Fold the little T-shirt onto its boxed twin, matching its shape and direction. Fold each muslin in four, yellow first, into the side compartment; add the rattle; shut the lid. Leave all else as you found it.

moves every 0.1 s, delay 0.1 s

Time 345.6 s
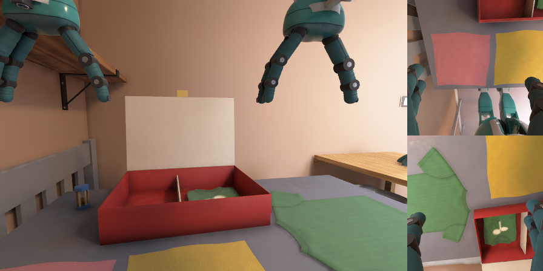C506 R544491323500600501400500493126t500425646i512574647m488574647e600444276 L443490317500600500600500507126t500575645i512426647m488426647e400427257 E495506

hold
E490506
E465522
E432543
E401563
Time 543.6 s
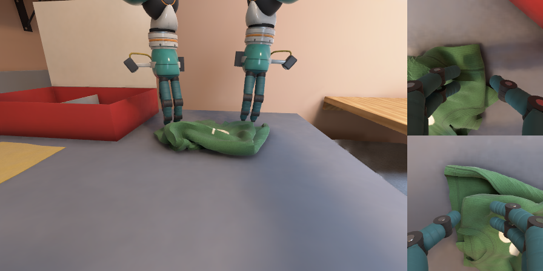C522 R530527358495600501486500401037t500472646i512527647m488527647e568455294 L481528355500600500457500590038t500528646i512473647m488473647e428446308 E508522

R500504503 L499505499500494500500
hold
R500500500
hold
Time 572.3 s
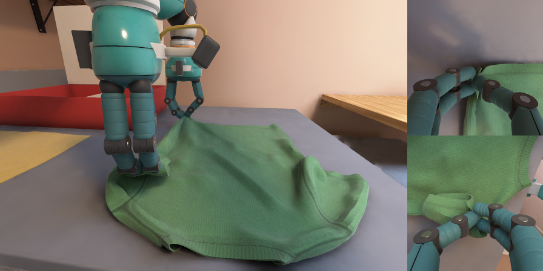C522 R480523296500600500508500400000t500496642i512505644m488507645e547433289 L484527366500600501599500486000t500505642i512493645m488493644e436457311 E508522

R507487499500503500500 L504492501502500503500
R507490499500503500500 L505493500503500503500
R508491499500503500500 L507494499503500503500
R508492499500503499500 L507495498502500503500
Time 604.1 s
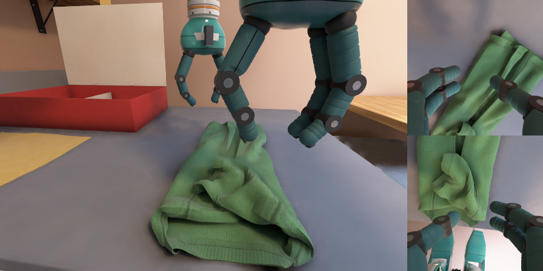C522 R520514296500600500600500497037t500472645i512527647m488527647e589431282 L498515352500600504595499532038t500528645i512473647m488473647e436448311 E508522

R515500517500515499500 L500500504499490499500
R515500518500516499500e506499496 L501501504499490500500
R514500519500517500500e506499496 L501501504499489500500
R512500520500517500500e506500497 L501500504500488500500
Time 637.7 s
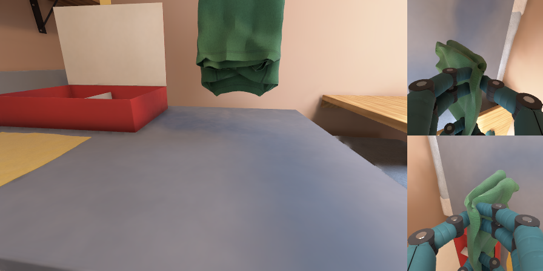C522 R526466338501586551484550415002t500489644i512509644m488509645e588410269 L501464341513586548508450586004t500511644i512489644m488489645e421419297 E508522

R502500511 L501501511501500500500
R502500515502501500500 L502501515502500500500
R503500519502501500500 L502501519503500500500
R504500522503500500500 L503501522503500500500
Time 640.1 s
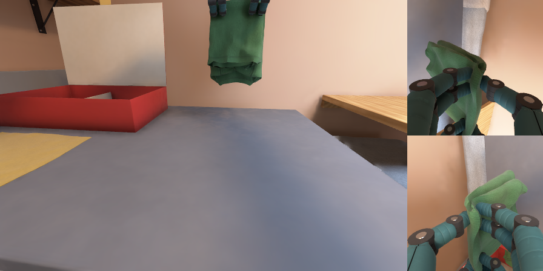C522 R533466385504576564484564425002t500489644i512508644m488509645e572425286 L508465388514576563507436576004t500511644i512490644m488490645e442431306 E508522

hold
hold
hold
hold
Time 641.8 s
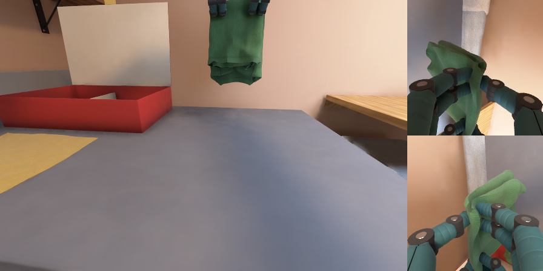C523 R531469384505576564483564425002t500489644i512508644m488509645e568428284 L506467388515576563508436576004t500511644i512490644m488490645e438434307 E508522

B502527500
B502530501
B502532501
B503534500
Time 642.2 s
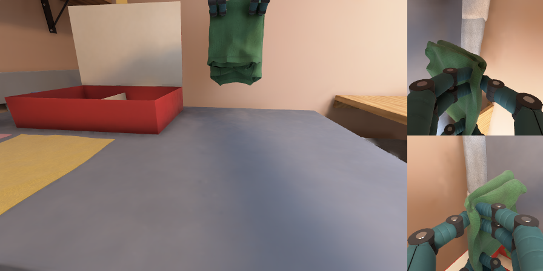C522 R532469382504576564485564425002t500489644i512508644m488509645e569427283 L507467385514576563506436576004t500511644i512490644m488490645e439433303 E508522

B503536500
B503537501
B503538501
B503539501
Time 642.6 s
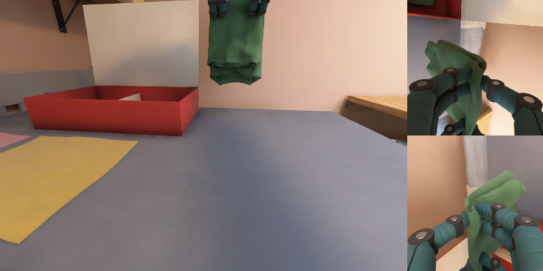C522 R530466384504576564485564425002t500489644i512508644m488509645e567424286 L505464388514576563507436576004t500511644i512490644m488490645e436431306 E508522

B503539501
B503539501
B502538500
B502537500
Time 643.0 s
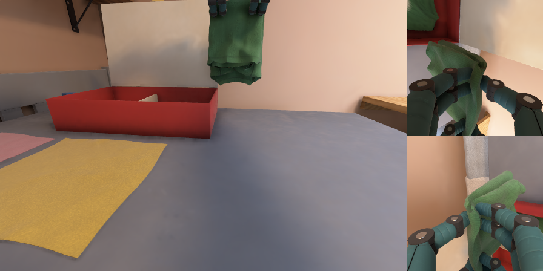C522 R527468385504577564485564425002t500489644i512508644m488509645e566427286 L502467389514576563507436576004t500511644i512490644m488490645e436433306 E508522

B503536501
B503534501
B502533501
B502530500
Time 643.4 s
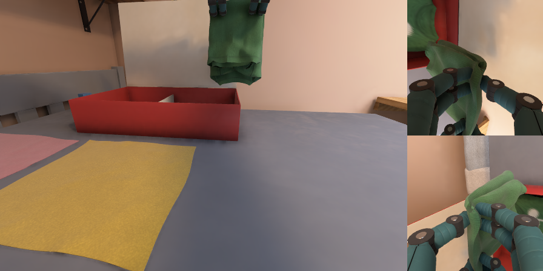C522 R529467386504577564484564425002t500489644i512508644m488509645e568426286 L504466389514576563507436576004t500511644i512490644m488490645e438432307 E508522

B502528500
B502525500
B502522501
B502519501
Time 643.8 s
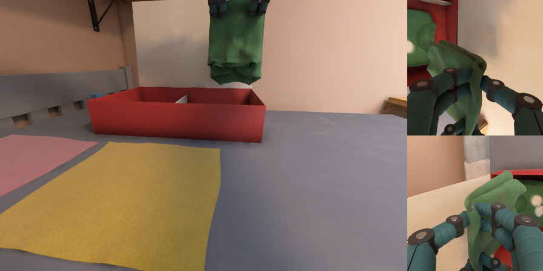C522 R533465384505576564484564425002t500489644i512508644m488509645e571424285 L508464388515576563507436576004t500511644i512490644m488490645e440430306 E508522

B501515500
B500511500
B500508500
hold
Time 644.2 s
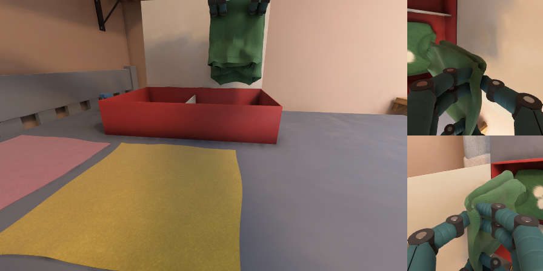C522 R531465382504576564485564425002t500489644i512508644m488509645e571424283 L507464386514576563506436576004t500511644i512490644m488490645e440430303 E508522

hold
hold
hold
hold
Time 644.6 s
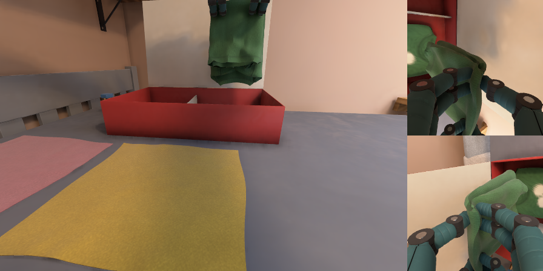C522 R533465382504576564485564425002t500489644i512508644m488509645e572424283 L508464386514576563507436576004t500511644i512490644m488490645e442430303 E508522

hold
hold
hold
hold
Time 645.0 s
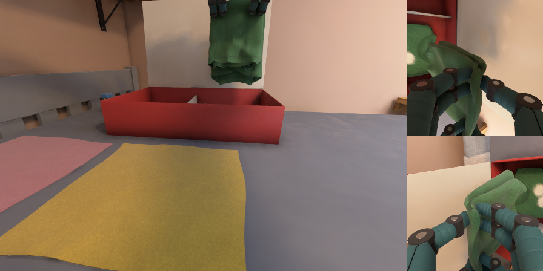C522 R533465382504576564485564425002t500489644i512508644m488509645e572424283 L508464386514576563506436576004t500511644i512490644m488490645e441430303 E508522

hold
hold
hold
hold
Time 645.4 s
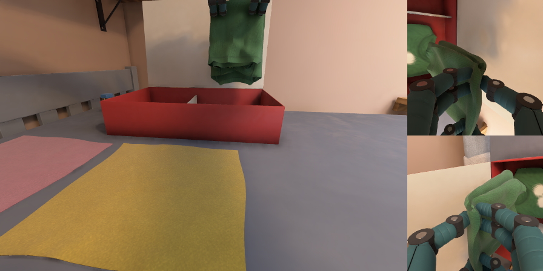C522 R532465382504576564485564425002t500489644i512508644m488509645e572424283 L508464386514576563506436576004t500511644i512490644m488490645e441430303 E508522

hold
hold
hold
R499501503 L499501503
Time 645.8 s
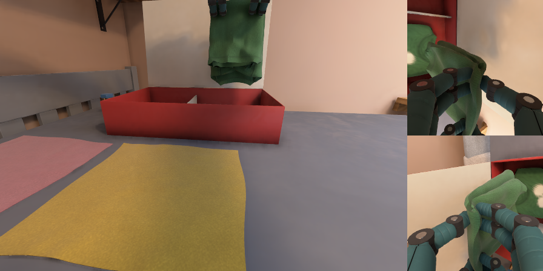C522 R532465382504576564485564425002t500489644i512508644m488509645e572424283 L508464386514576563506436576004t500511644i512490644m488490645e441430303 E508522

R498502506 L498502505
R498504507 L498504507
R498504508 L498505508
R498505509500499500500 L498505509
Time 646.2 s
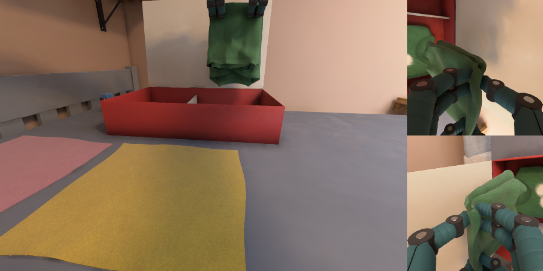C522 R532467386504577564485564425002t500489644i512508644m488509645e569426285 L507466389514576563506436576004t500511644i512490644m488490645e442432304 E508522

R497506510 L498505510500499500500
R497507510 L498507510
R498507509 L498508509
R498508508 L497509508
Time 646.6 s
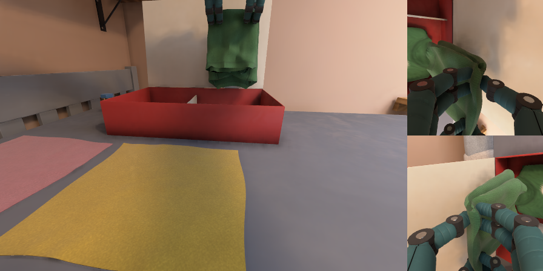C522 R531469389504577564485564424002t500489644i512508644m488509645e565430287 L506468393514576563506436577004t500511644i512490644m488490645e445434305 E508522

R498509508 L498510507
R498511507500499501500 L498511507
R499512506 L499512506
R499515505501500500500 L499514505
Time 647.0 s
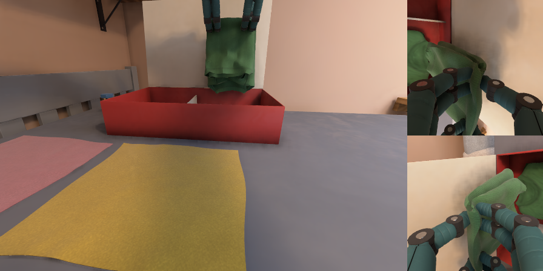C522 R530474392503577564485564424002t500489644i512508644m488509645e563434289 L505473396514576563506436577004t500511644i512490644m488490645e446437306 E508522

R499516504 L499516504
R499517504 L499516504
R499517503 L499517503
R500517502 L499518502
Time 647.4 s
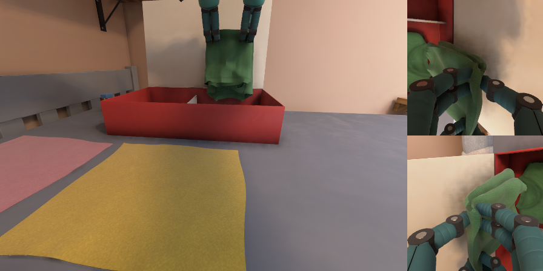C522 R529482394503576565485564425002t500489644i512508644m488509645e562437290 L505481397514576563506436577004t500511644i512490644m488490645e445441307 E508522

R500517500 L499517500
R500517498 L499517498
R500516497 L499516496
R499514495 L500515495
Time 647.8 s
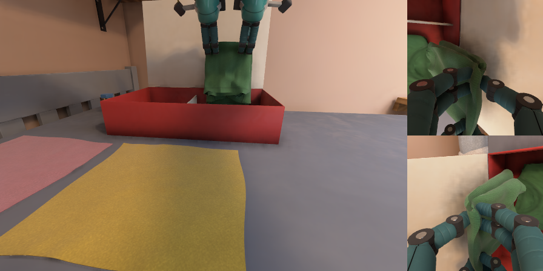C522 R529489393503576565486564425002t500489644i512508644m488509644e564440291 L505488396514576563506436576004t500511644i512490644m488490645e443444308 E508522

R500514494 L500514494
R500514494 L499514493
R500513493 L499513493
R500511493 L499512493
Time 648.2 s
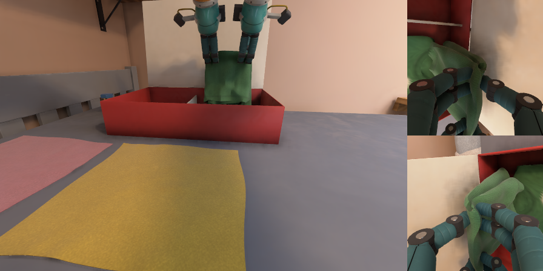C522 R529494391503576565486564425002t500489644i512508644m488509645e567440290 L504493394514576563506436576004t500511644i512490644m488490645e440445308 E508522

R500510493 L500510493
R500510493 L500509493
R499509493 L500509493
R500508494 L499508494
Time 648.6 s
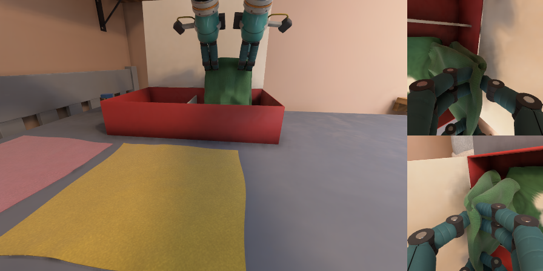C522 R529499387503576565486564425002t500489644i512508644m488509644e569440290 L504498391514576563506436576004t500511644i512490644m488490645e438446308 E508522

R500506495 L499507495
R500506495 L500506495
R500505496 L500505496
L499503498
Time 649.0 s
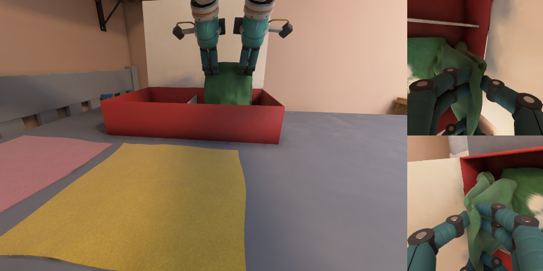C522 R529501386503576564486564425002t500489644i512508644m488509644e570440290 L504500389514576563506436576004t500511644i512490644m488490645e437446308 E508522

hold
hold
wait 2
R499501496499500500500 L500501496499500500500
R499503491 L499502491
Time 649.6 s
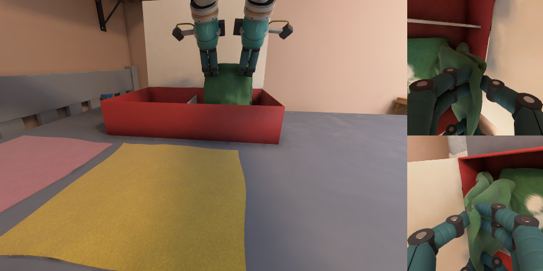C522 R529502385503577564486564424002t500489644i512508644m488509644e571440290 L504501388513577563506436577004t500511644i512490644m488490645e436446308 E508522

R499503488498500500500 L499503488498500500500
R499504487498500500500e503493497 L499504487498500500500e495496499
R499505487498500500500 L499506487497500500500e496496499
R498506486497500500500 L499506486497500500500e495497499
